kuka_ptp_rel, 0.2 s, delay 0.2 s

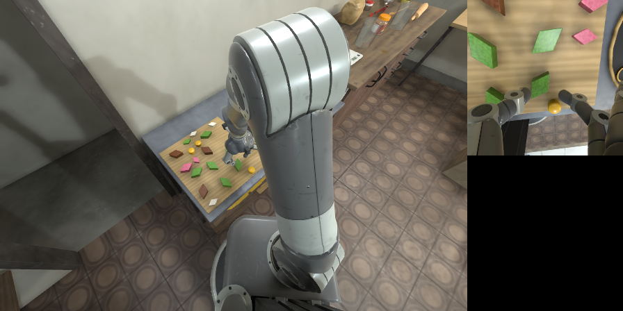R joints -48 22 -25 127 1 37 58, 445 166 77, 4 -5 -100, 61 -79 6, 44, tips 0 -35 176, 30 120 162, 0 33 178, -30 123 159. Torso joints 729. Camera 9 162 784, 53 4 -84, 7 -100 0

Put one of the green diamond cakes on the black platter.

PTP_REL {A1 -0.01, A2 0.03, A3 0.04, A4 0.03, A5 0.04, A6 -0.06, A7 0.04}
GRIP(44.3)
SET_index({index_x 0.0, index_y -0.9, index_z 0.8})
